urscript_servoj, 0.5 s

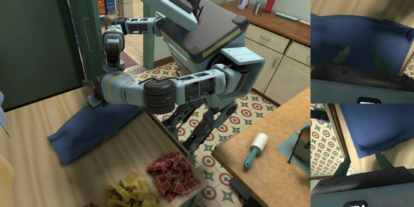R joints 100 52 -80 124 77 -96 -36, 418 -228 270, 1 -6 -100, 96 28 0, 74. L joints 124 10 -112 83 95 -48 9, 561 -51 267, 18 -34 -92, -90 -44 -1, 75. Torso joints 389. Base. Camera 634 714 974, -34 -66 -68, -91 42 4
servoj([1.7504, 0.9074, -1.3905, 2.1640, 1.3408, -1.6737, -0.6223]) # right
rq_move(83) # right
servoj([2.1717, 0.1777, -1.9491, 1.4568, 1.6494, -0.8442, 0.1577]) # left
rq_move(82) # left
set_torso([0.389])
set_base([0.000, 0.000, 0.0000])

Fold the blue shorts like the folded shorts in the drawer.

servoj([1.7926, 0.7358, -1.4098, 1.9206, 1.2950, -1.7108, -0.7181]) # right
servoj([2.2153, 0.2668, -1.9637, 1.5631, 1.7077, -0.9617, 0.0625]) # left
set_torso([0.390])
set_base([0.000, 0.000, 0.0001])
